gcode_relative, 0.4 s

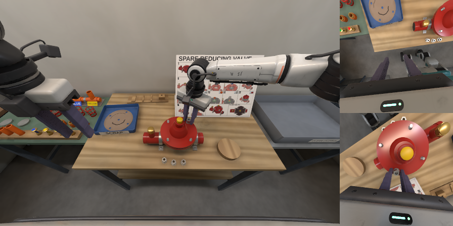R 498 -93 125, 0 0 -100, 61 80 0, 27. L 329 270 278, 0 0 -100, 0 -100 0, 55. Base. Head 0 48. Camera 149 0 564, 67 0 -74, 0 -100 0

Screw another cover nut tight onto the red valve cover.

T1 G91 G1 X-3.7 Y-3.2 Z30.1 A0.0 B0.0 C3.5 S27.1
